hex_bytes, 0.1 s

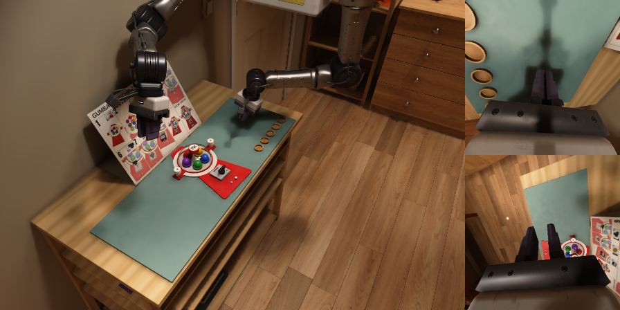R -219 623 733, -10 92 -38, -82 14 56, 20. L 49 915 1190, -24 97 4, -82 -22 53, 2. Base. Camera 999, 0 69 72, 100 0 0

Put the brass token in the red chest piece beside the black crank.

800800800800800800CA39517D080280485880BFFF800800800
